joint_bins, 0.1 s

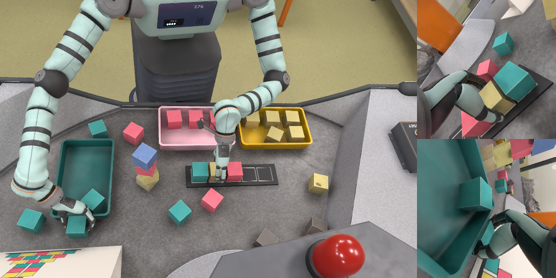R joints 57 54 -23 44 121 -73 -89, 680 -424 36, 45 -10 -89, 21 98 0, 44, tips 13 11 104, 17 67 105, 3 68 105. L joints 61 25 -45 94 49 -98 81, 591 24 51, 1 1 -100, -98 17 -1, 62, tips 13 -2 105, 18 -77 106, 3 -77 106. Torso joints 125. Base. Camera 1037 -256 1031, -49 24 -84, 25 96 13

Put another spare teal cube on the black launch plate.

127 130 128 132 128 127 131 92 127 123 131 128 131 130 128 130 129 129 128 129 129 129 125 129 198 127 127 128 128 128 128 128 128 128 128 128 128 128
